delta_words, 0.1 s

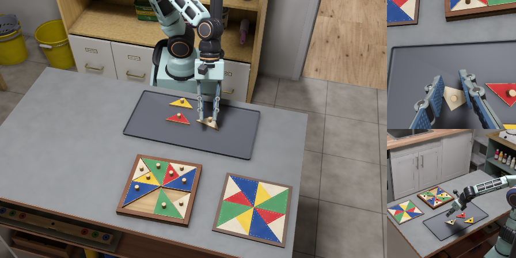R 41 996 940, -2 87 -49, -100 0 3, 30. Camera 1074, -1 75 66, 100 1 0

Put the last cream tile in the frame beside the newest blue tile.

R right 7 down 11 away 26 tipaway 1 ccw 2
